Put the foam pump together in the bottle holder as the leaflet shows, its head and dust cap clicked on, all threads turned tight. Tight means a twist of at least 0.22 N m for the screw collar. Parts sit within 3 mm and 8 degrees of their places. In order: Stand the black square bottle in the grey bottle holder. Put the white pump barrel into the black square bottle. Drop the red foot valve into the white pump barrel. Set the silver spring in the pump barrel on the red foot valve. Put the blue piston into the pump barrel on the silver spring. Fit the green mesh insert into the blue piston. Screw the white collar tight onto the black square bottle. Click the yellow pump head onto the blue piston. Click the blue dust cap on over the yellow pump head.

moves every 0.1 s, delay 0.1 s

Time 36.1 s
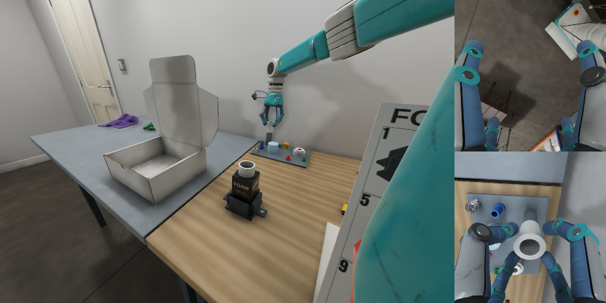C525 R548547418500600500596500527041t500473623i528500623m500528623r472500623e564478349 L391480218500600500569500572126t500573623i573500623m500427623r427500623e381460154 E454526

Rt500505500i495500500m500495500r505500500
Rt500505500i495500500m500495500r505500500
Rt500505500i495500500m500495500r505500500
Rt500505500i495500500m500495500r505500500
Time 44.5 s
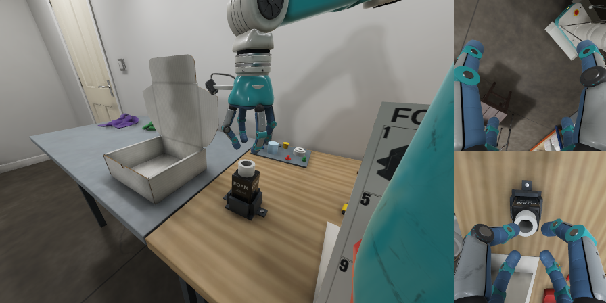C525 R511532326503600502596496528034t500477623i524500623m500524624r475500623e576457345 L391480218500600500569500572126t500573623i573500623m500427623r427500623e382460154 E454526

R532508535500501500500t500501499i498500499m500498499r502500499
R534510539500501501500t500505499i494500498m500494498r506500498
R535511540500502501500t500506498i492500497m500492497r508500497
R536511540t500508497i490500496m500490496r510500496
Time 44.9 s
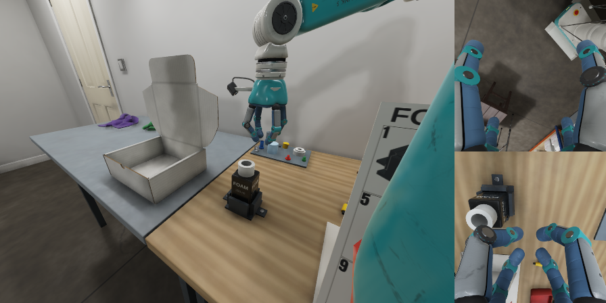C525 R523535340503600502597497526025t500480622i519500621m500518621r481500621e590456338 L391480218500600500569500572126t500573623i573500623m500427623r427500623e381460154 E454526

R536512540499501501500
R535512540499501501500t500495502i506500503m500505503r494500503
R535511540500502501500t500493504i509500505m500509505r491500505
R534512539
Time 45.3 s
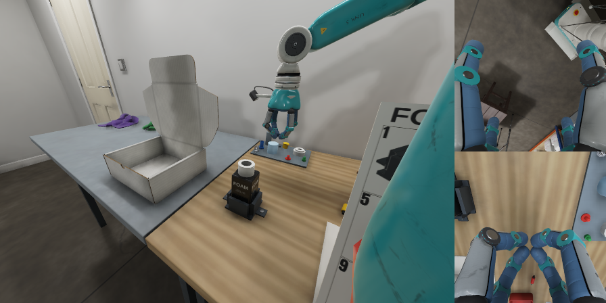C525 R541541360501600500597499523015t500484621i513500620m500513620r486500620e600455332 L391480218500600500569500572126t500573623i573500623m500427623r427500623e381460154 E454526

R533514538500501500500m500505502
R531517536500501501500
R526522529e493505507
R519524520500501500500
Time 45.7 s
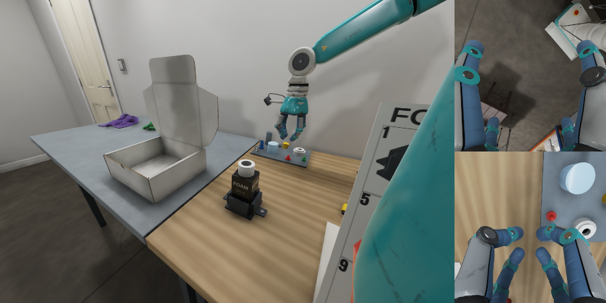C525 R555549376500600500598500521026t500480623i519500623m500519623r481500623e599457333 L391480218500600500569500572126t500573623i573500623m500427623r427500623e381460154 E454526

R509521512
R504518504
R501510501
hold
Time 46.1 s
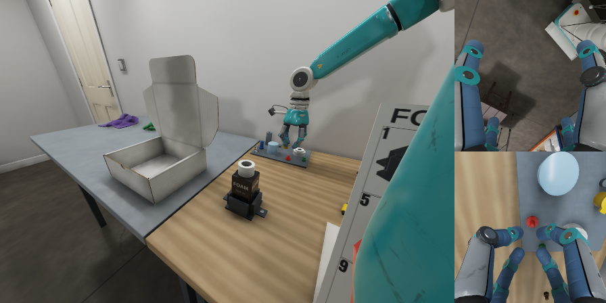C525 R559557380500600499598500521026t500480623i519500623m500520623r480500623e596460336 L391480218500600500569500572126t500573623i573500623m500427623r427500623e381460154 E454526

hold
hold
hold
R500509501
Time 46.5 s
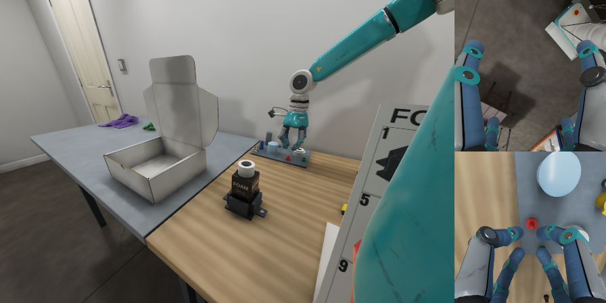C525 R559558380500600500598500521026t500480623i519500623m500520623r480500623e596461336 L391480218500600500569500572126t500573623i573500623m500427623r427500623e381460154 E454526

R501519502
R501515501
R500504500
hold
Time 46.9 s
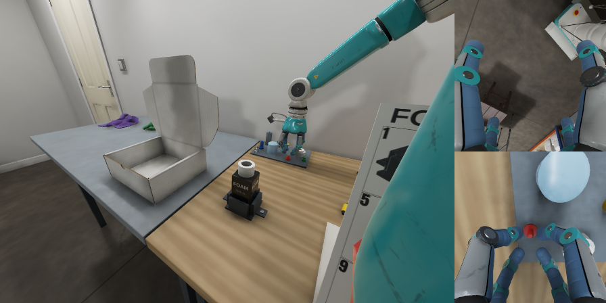C525 R559564381500600500598500521026t500480623i519500623m500520623r480500623e594463338 L391480218500600500569500572126t500573623i573500623m500427623r427500623e381460154 E454526

hold
R501504500t500504500i496500500m500496500r504500500
R501510500t500505500i495500500m500495500
R501511499t500505500i495500500m500495500r505500500
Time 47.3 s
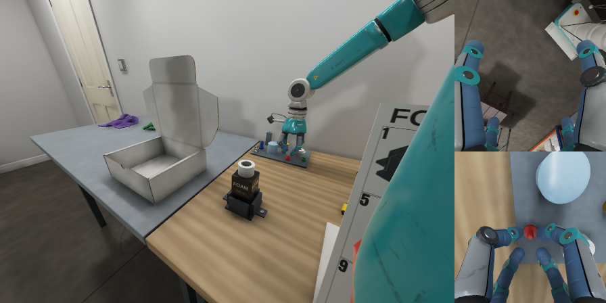C525 R559565381500600500598500521025t500481623i519500623m500519623r481500623e593464338 L391480218500600500569500572126t500573623i573500623m500427623r427500623e381460154 E454526

R501509499t500505500i495500500m500495500r505500500
R501505500t500505500i495500500m500495500r505500500
Rt500505500i495500500m500495500r505500500
Rt500505500i495500500m500494500r505500500
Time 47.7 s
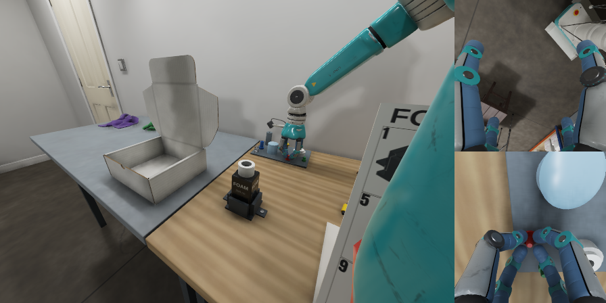C525 R559569381500600500598500521013t500487623i513500623m500513623r487500623e592466339 L391480218500600500569500572126t500573623i573500623m500427623r427500623e381460154 E454526

Rt500505500i494500500m500494500r505500500
Rt500501500i494500500m500498500
Rt500503498i495500497m500494497r505500497
Rt500507495i490500493m500489493r510500493
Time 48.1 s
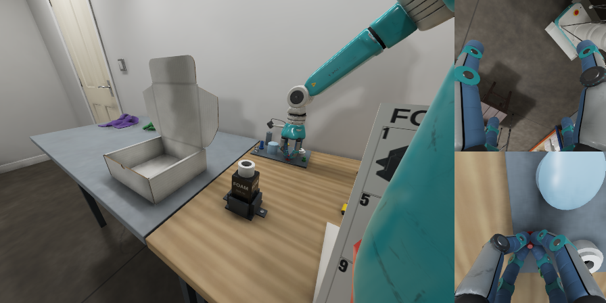C525 R559569381500600500598500521006t500491624i509500625m500510625r490500624e592466339 L391480218500600500569500572126t500573623i573500623m500427623r427500623e381460154 E454526

Rt500507496i491500494m500490494r510500494
Rr509500495
hold
R500497499i491500495
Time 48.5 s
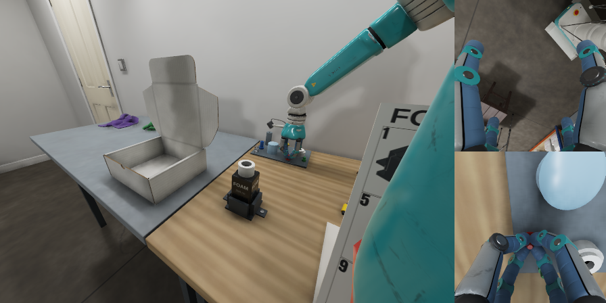C525 R559569381500600500598500521004t500491623i508500623m500509623r490500623e592466339 L391480218500600500569500572126t500573623i573500623m500427623r427500623e381460154 E454526

R500490499
R499480499m500490495
R496470495m500490494r510500495
R491465489
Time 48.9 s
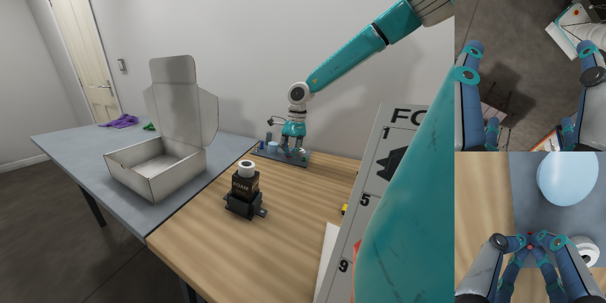C525 R559565380500600500598500521004t500491623i508500623m500509623r490500623e594464338 L391480218500600500569500572126t500573623i573500623m500427623r427500623e381460154 E454526

R484464480i490500494
R478466472500500501500
R473471466
R470477464
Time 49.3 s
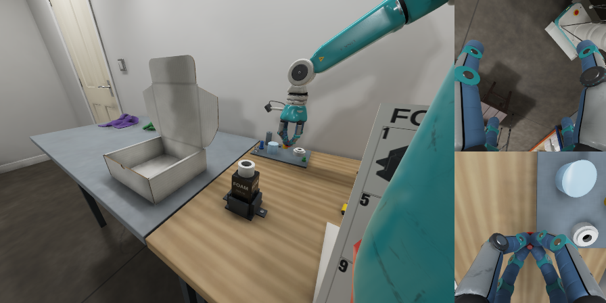C525 R552551373500600500598500521004t500491623i508500623m500509623r490500623e599457333 L391480218500600500569500572126t500573623i573500623m500427623r427500623e381460154 E454526

R468482463
R468485461
R467487461
R467488460
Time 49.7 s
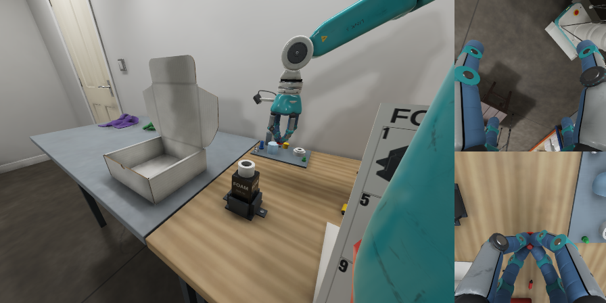C525 R538542357499600500598501521004t500491623i508500623m500509623r490500623e599456333 L391480218500600500569500572126t500573623i573500623m500427623r427500623e381460154 E454526

R467489460500500501500e482500512
R467489461
R467489461
R469490462
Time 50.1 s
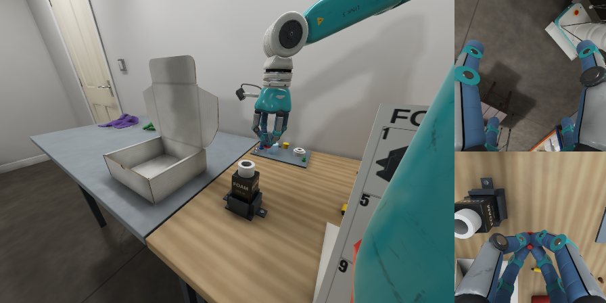C525 R522537338499600501598501521004t500491623i508500623m500509623r490500623e588457340 L391480218500600500569500572126t500573623i573500623m500427623r427500623e381460154 E454526

R473494468
R478499474
R487507483
R494512492499500501500e489504505
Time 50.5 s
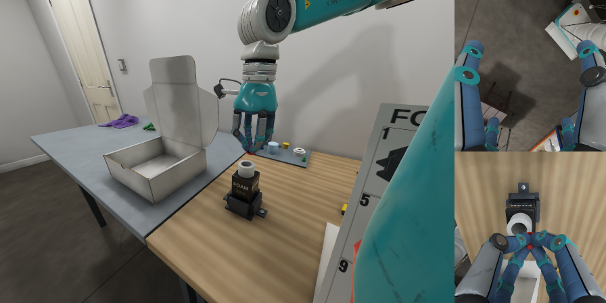C525 R511536325499600501598501521004t500491623i508500623m500509623r490500623e576459345 L391481218500600500569500572126t500573623i573500623m500427623r427500623e382460154 E454526

R499509498
hold
hold
hold
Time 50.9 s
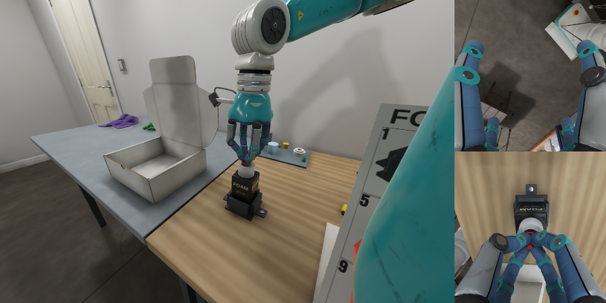C525 R510540324498600500598502521004t500491623i508500623m500509623r490500623e575460346 L391481218500600500569500572126t500573623i573500623m500427623r427500623e381460154 E454526

R501499499
R501500499501500500500
R501501499
R500502499
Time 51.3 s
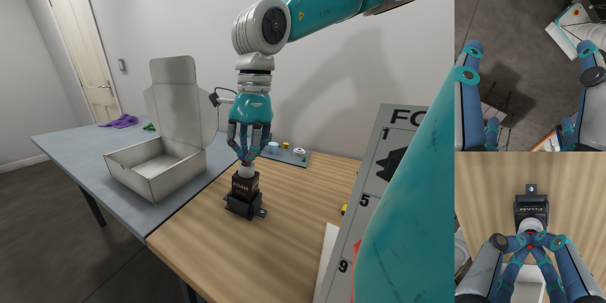C525 R510540324498600501598502521004t500491623i508500623m500509623r490500623e575460346 L391481218500600500569500572126t500573623i573500623m500427623r427500623e381460154 E454526

R500504500
R500505500
R501503500t500507496i491499495m499490495r510499494
hold
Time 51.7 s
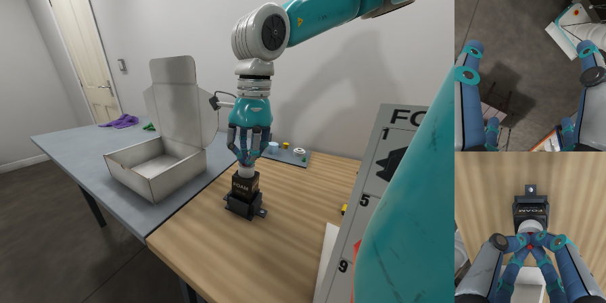C525 R510542324498600501598502521004t500491623i508500623m500509623r490500623e574461346 L391481218500600500569500572126t500573623i573500623m500427623r427500623e381460154 E454526

hold
R500499499
Rt500505497i493499496m499492496r508499496
Rt500502499i498500499m500497499r503500499
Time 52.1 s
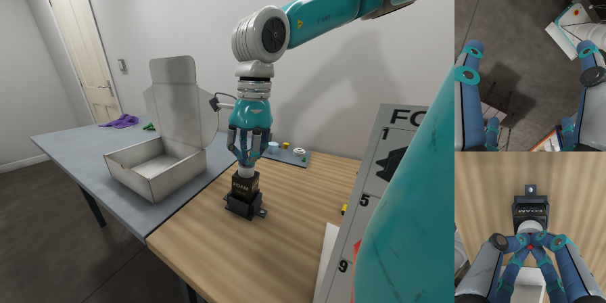C525 R510542324498600501598502521004t500492623i508500623m500509623r490500623e574461346 L391481218500600500569500572126t500573623i573500623m500427623r427500623e381460154 E454526

R501499500500499500500t500499500i501500500m500501500r499500500
R501499500500498500500t500498500i502500500m500502500r498500500
Rt500497500i503500500m500503500r497500500
R500499499500499500500t500496500i504500500m500504500r496500500
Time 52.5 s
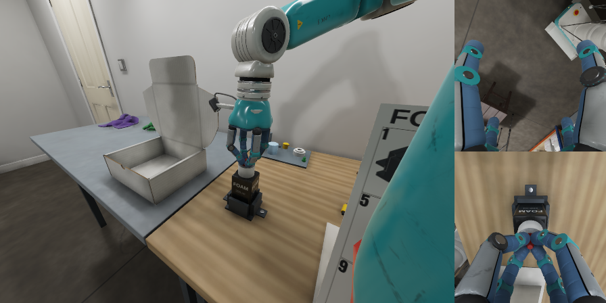C525 R510542324498600501597502522007t500490623i510500623m500511624r489500623e574461346 L391481218500600500569500572126t500573623i573500623m500427623r427500623e381460154 E454526

R500497500500499500500t500488500i512500500m500513500r488500500
R502491502500500500500t500488500i514500500m500515500r485500500
R505486506m500511500r490500500
R512490516500498500500t500496500i506500500m500505500
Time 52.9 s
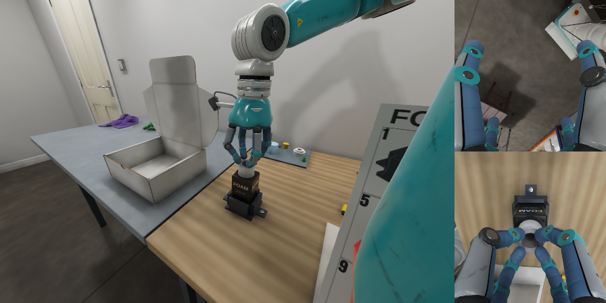C525 R510541324498600501597502523027t500480623i519500623m500520623r480500623e575460346 L391481218500600500569500572126t500573623i573500623m500427623r427500623e382460154 E454526

R519497527500495500500t500498500
R525503535500492499500
R527507540500489499500
R527508543500488500500
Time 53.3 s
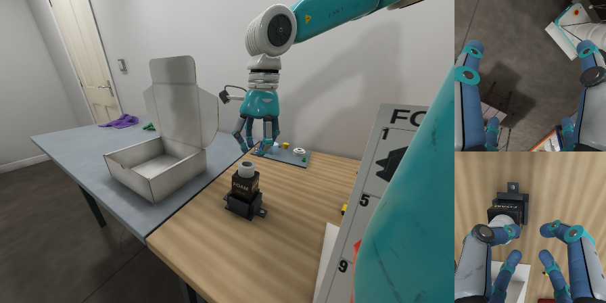C525 R519540337499600500595501531036t500475623i525500623m500525623r475500623e587458340 L391481218500600500569500572126t500573623i573500623m500427623r427500623e381460154 E454526

R525508544501487500500
R521508545501486500500
R517509547500486500500
R512509548500486499500
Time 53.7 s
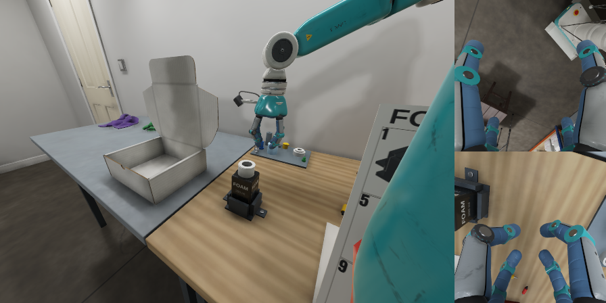C525 R528544354499600500588501547036t500475623i525500623m500525623r475500623e592458338 L391481218500600500569500572126t500573623i573500623m500427623r427500623e381460154 E454526

R508508549501485499500
R504508549501486500500e482509511
R501509549501487500500e477511513
R499512548501487500500e475514513
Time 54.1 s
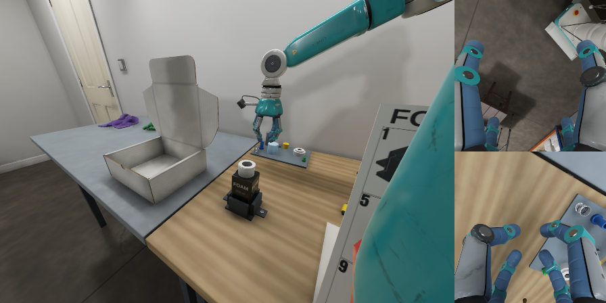C525 R532548375499600499577501564036t500475623i525500623m500525623r475500623e587461341 L391480218500600500569500572126t500573623i573500623m500427623r427500623e381460154 E454526

R499516544500489500500
R499519535501491500500
R499521525501493500500
R500520514501496500500
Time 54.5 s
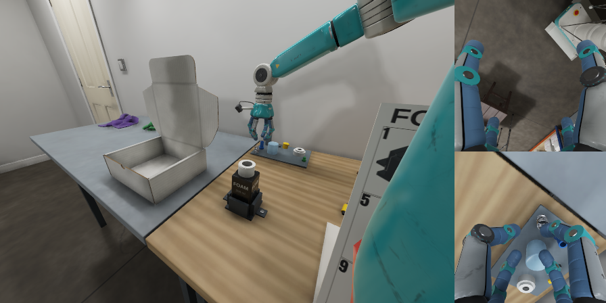C525 R531556395500600499564501577036t500475623i525500623m500525623r475500623e574471347 L391480218500600500569500572126t500573623i573500623m500427623r427500623e382460154 E454526

R501516505501498500500
R501508501
R501502499
hold
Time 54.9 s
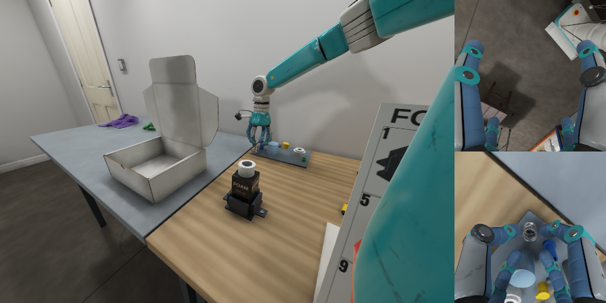C525 R531562398500600500562500579036t500475623i525500623m500525623r475500623e572474348 L391480218500600500569500572126t500573623i573500623m500427623r427500623e381460154 E454526

hold
R500505500t500504500i496500500m500496500r503500500
R500511500t500505500i495500500m500495500r504500500
R500512499m500495500r504500500
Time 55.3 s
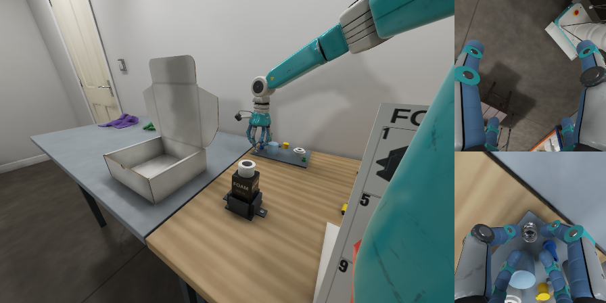C525 R531563398500600500562500579035t500476623i524500623m500524623r476500623e572475348 L391480218500600500569500572126t500573623i573500623m500427623r427500623e381460154 E454526

R500509499t500505500i495500500m500495500r504500500
R500506499t500505500i495500500m500495500r504500500
R500501500t500505500i495500500m500495500r504500500
Rt500505500i495500500m500495500r505500500
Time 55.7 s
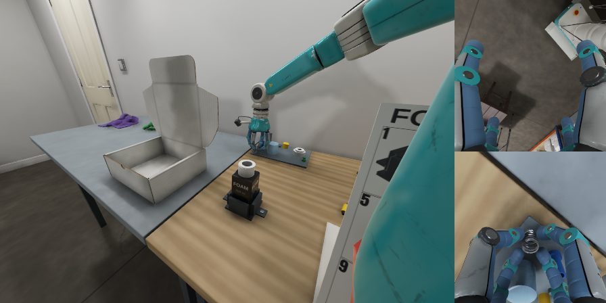C525 R531568398500600500562500579022t500482623i518500623m500518623r480500623e570478348 L391480218500600500569500572126t500573623i573500623m500427623r427500623e381460154 E454526

Rt500505500i495500500m500494500r505500500
Rt500499500i495500500m500499499r505500500
Rt500502499i497500499m500495498r503500499
Rt500506497i492500496m500490495r507500496
